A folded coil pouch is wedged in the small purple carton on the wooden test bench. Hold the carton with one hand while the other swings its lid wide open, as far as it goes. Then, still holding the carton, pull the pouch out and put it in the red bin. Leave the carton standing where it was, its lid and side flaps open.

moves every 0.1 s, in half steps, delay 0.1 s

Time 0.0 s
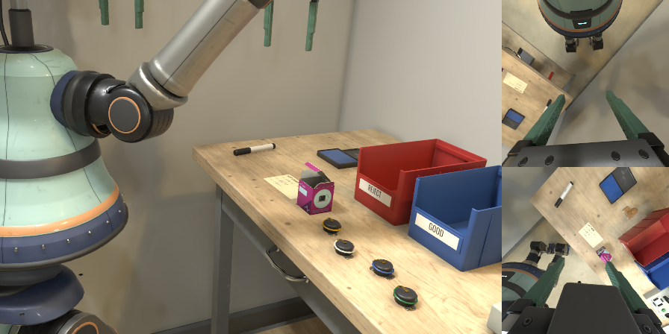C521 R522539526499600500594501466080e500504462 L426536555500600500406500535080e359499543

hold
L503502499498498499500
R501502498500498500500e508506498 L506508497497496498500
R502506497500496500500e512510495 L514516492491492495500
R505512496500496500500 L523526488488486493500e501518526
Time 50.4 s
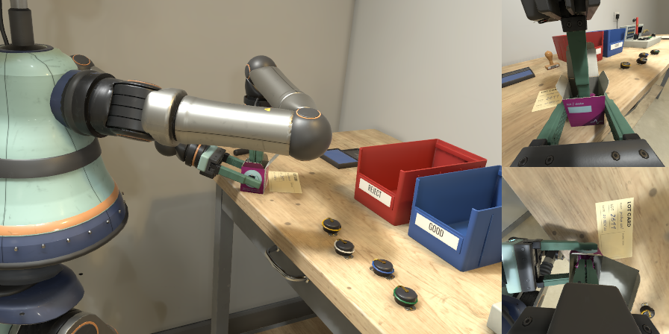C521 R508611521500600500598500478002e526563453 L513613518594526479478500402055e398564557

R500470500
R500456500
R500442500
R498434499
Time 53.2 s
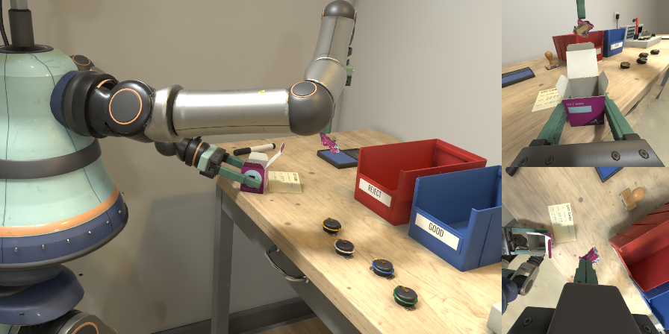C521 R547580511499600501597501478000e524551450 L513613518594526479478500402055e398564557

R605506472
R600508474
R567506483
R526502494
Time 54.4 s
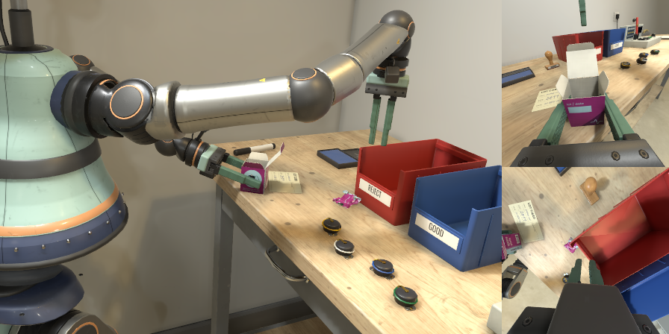C521 R571583504500600500595500470018e525547455 L513613518594526479478500402055e398564557

R480520503500536500535
R480522503500536500500
R482520504502536501500
R482520504502536501500
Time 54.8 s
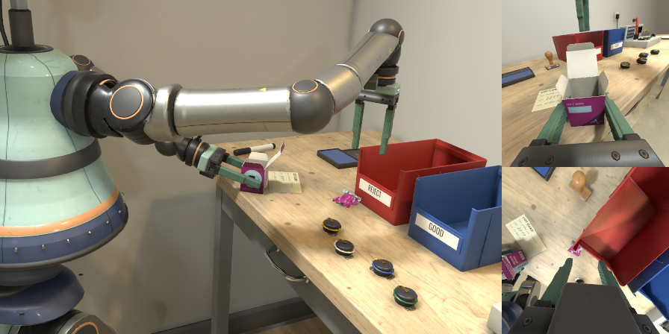C521 R567587504501600500584499446054e525551452 L513613518594526479478500402055e398564557

R480520503500536500500
R480522503499536502500
R482522504499536502500
R483524502500532500500
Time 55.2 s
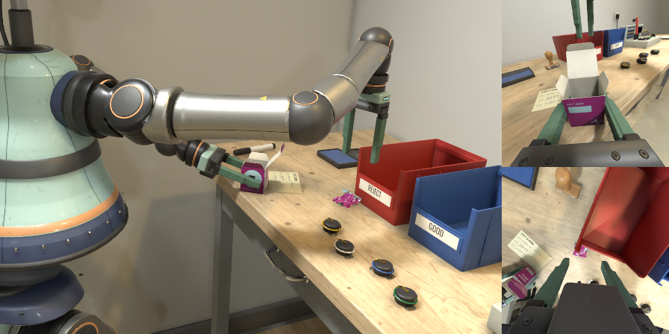C521 R563592505500600500566500425062e525555449 L513613518594526479478500402055e398564557

R486530501500526500500
R490544501502518501500
R496556503502510501500
R499562502
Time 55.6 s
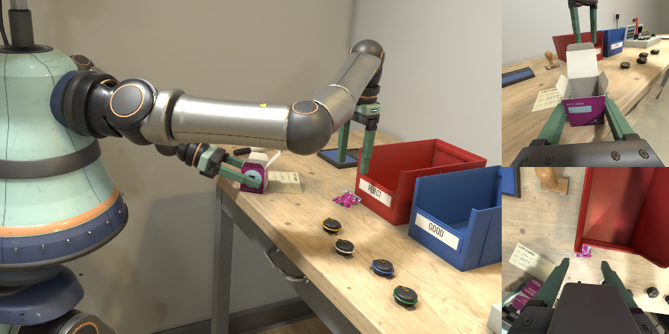C521 R560599505500600500550500413062e524559446 L513613518594526479478500402055e398564557

R500558500
R500544500
R500528500
R500514500
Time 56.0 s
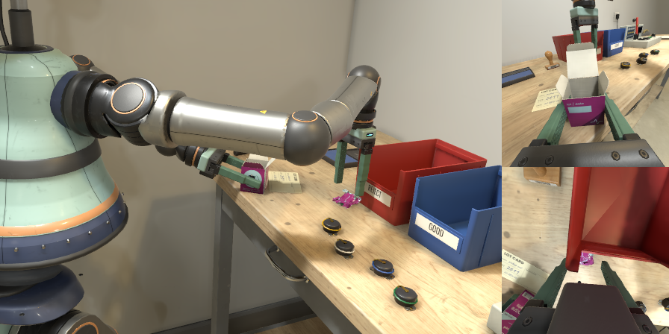C521 R559611505500600500548500413062e524562444 L513613518594526479478500402055e398564557

hold
hold
hold
R501502503500500500497
R503504504
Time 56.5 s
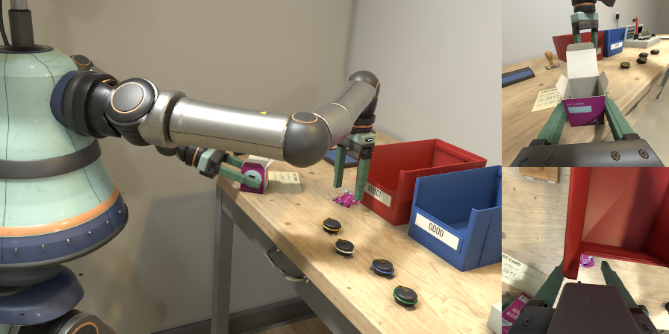C521 R559613505500600500549500413062e524562444 L513613518594526479478500402055e398564557

R501508503
R501510503
R499512502
R500510500
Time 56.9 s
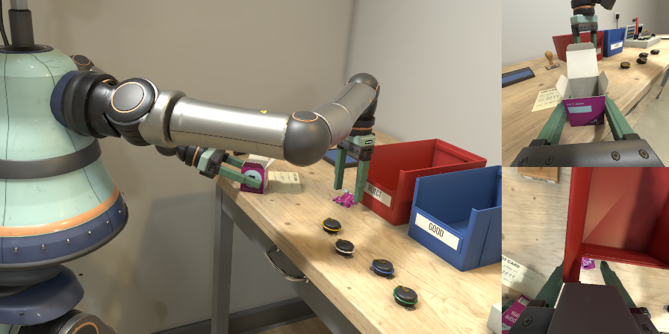C521 R560615506500600500549500413059e524562444 L513613518594526479478500402055e398564557

R500512500
R500512500
R500500500
hold
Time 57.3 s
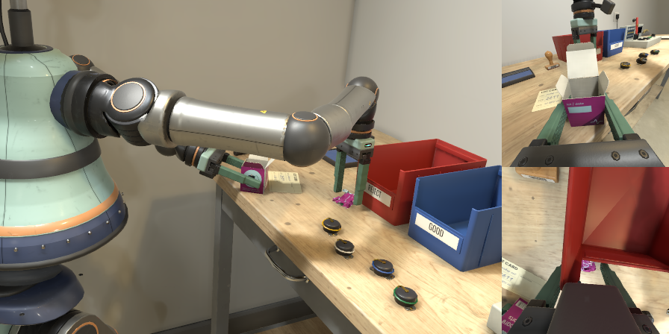C521 R560616506500600501549501413059e524562444 L513612518594526479478500402055e398564557

hold
hold
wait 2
R500500500500500500496
R498498499
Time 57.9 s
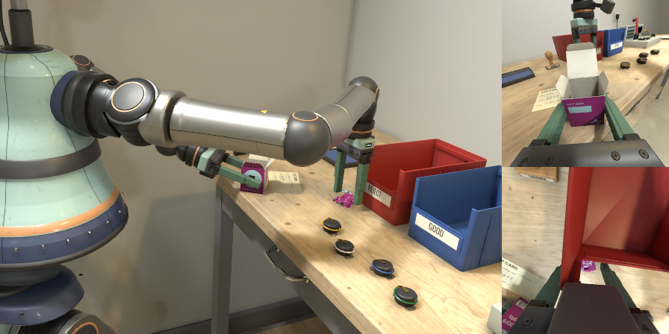C521 R560616506500600500549500413059e524562444 L513613518594526479478500402055e398564557

R498498499500500500496
R500498500
R502498501500500500496
hold
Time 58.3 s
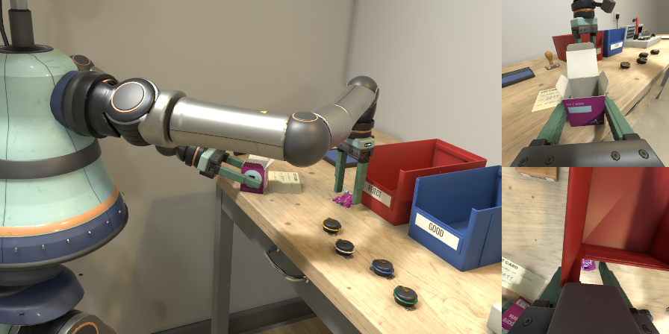C521 R559616506500600500549500413049e524562444 L513613518594526479478500402055e398564557

R500500500500500500496
hold
R500500500500500500496
hold
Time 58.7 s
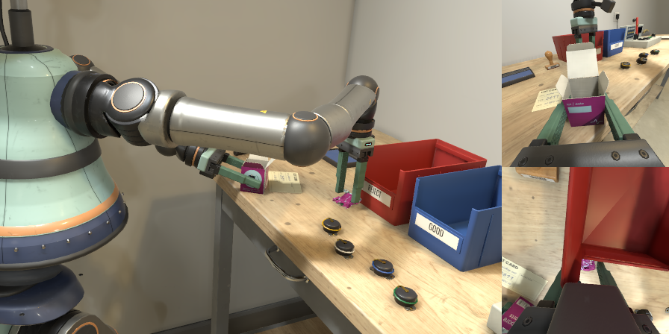C521 R560615506500600500549500413041e524562444 L513613518594526479478500402055e398564557

R500500500500500500496
hold
R500500500500500500496
hold
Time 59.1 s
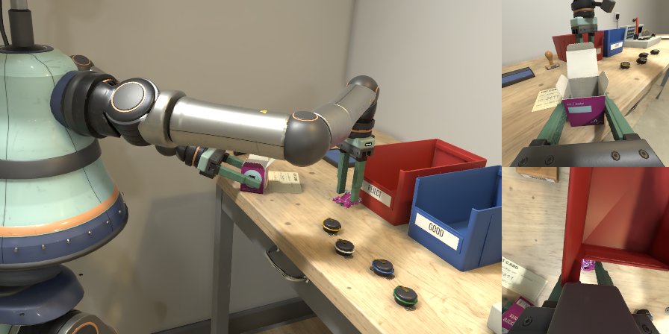C521 R560615506500600500549500413033e524562444 L513613518594526479478500402055e398564557

R500500500500500500496
hold
R500500500500500500496
hold
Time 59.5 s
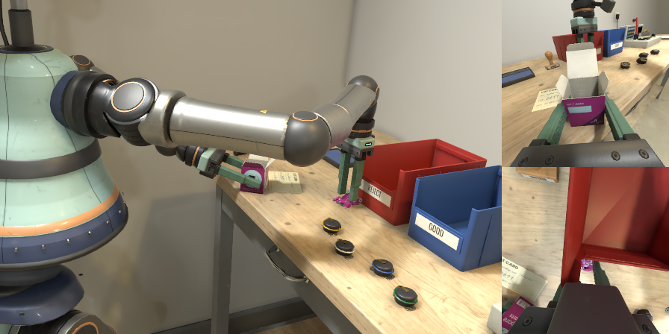C521 R560615506500600500549500413025e524562444 L513613518594526479478500402055e398564557

R500502500500500500496
hold
R500500500500500500496
hold
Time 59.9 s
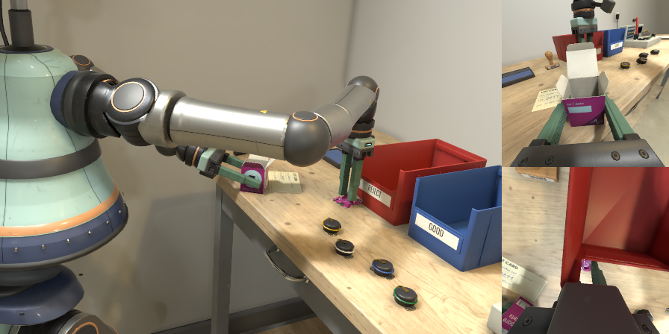C521 R560616506500600500549500413017e524562444 L513613518594526479478500402055e398564557

R500500500500500500496
hold
R500500500500500500497
hold
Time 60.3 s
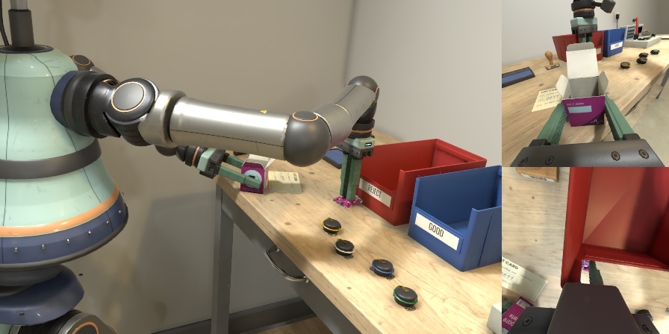C521 R560616506500600500549500413010e524562444 L513613518594526479478500402055e398564557

R500500500500500500497
hold
R500500500500500500497
hold
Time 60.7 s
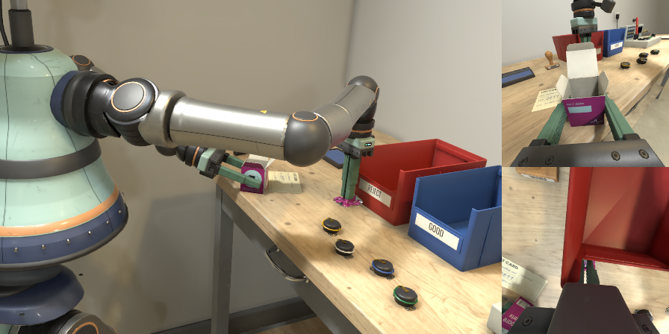C521 R560616506500600500549500413002e524562444 L513613518594526479478500402055e398564557

hold
hold
R500496500
R500492500501500498540
R501490498501502494540
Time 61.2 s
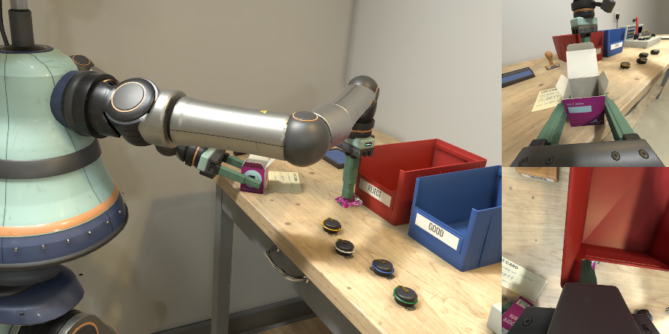C521 R560615506500600500549500413000e524562444 L513613518594526479478500402055e398564557

R501494498502504492540
R501498498504506489540
R504500497508506486540
R502500497508506486539
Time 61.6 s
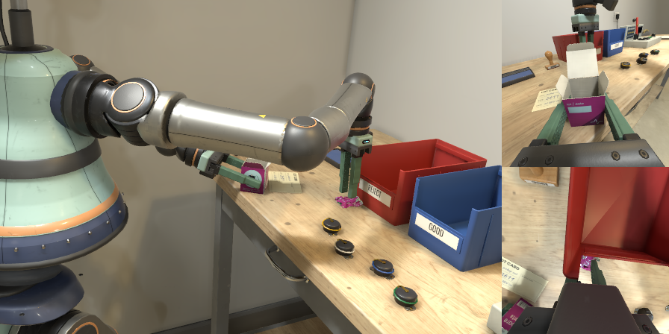C521 R560614506506600502546499411025e523564442 L513613518594526479478500402055e398564557

R501500498506508485500
R503498499506508485500
R502500497506506485500
R501500498506504490500
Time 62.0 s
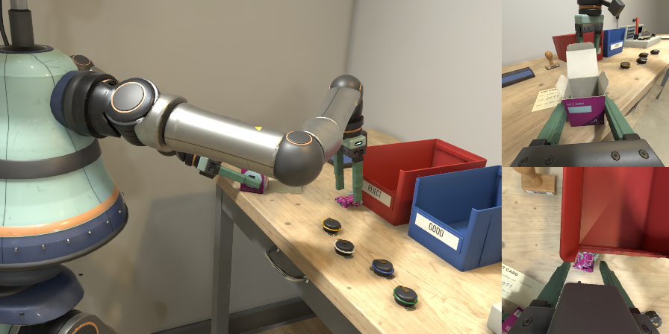C521 R560614506517598507542499409061e521569437 L513613518594526479478500402055e398564557

R500498500504504493500
R500500500503502495500
hold
hold
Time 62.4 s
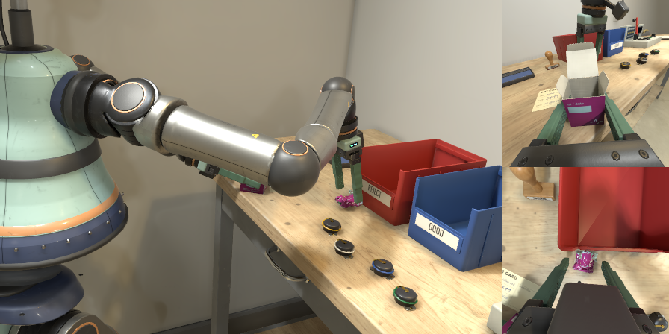C521 R560614505524597510539500408064e519572435 L513613518594526479478500402055e398564557

R500500500
hold
R501504503
R501510503
R499512502
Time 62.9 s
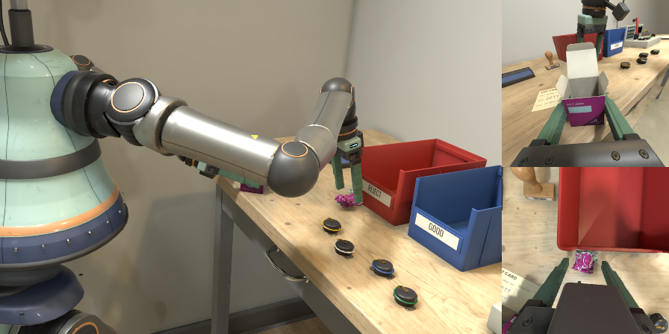C521 R560614505524596510539500408064e519572435 L513613518594526479478500402055e398564557

R500510500
R500510500
R500512500
R500510500
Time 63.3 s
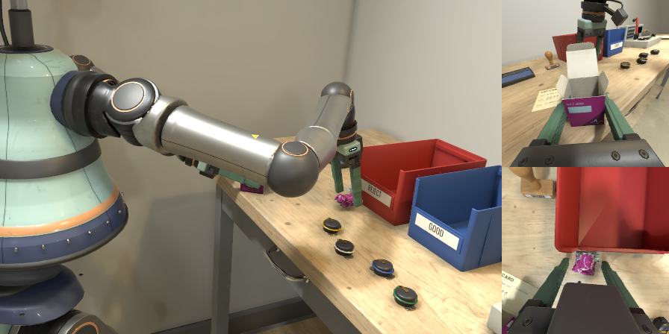C521 R560616506524597510539500408064e519572435 L513613518594526479478500402055e398564557

R500508500
R500508500
R500508500
R500506500
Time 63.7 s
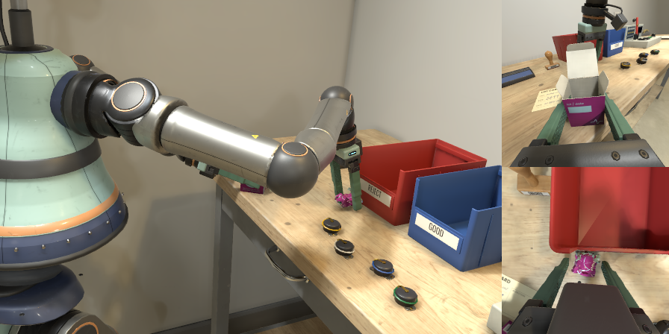C521 R560618506524597510539500408064e519572434 L513613518594526479478500402055e398564557

R500506500
R500506500
R500500500
hold
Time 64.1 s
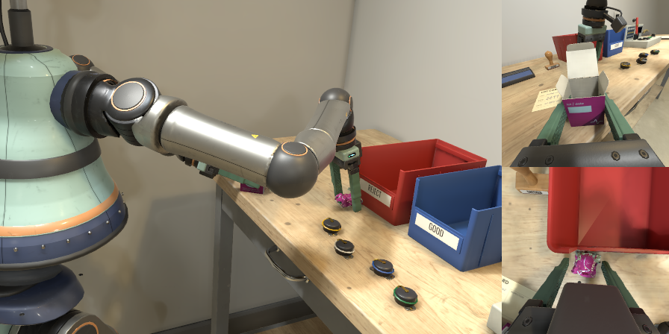C521 R560619506524596510539500408064e519572434 L513612518594526479478500402055e398564557

hold
hold
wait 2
R500498500500500500496
hold
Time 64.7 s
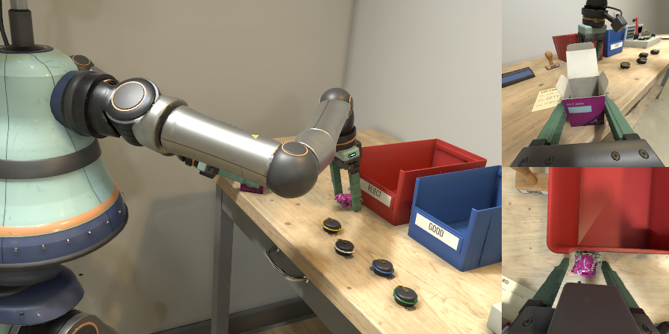C521 R560619506524597510539500408064e519572434 L513613518594526479478500402055e398564557

R502498501500500500496
hold
R500500500500500500496
hold
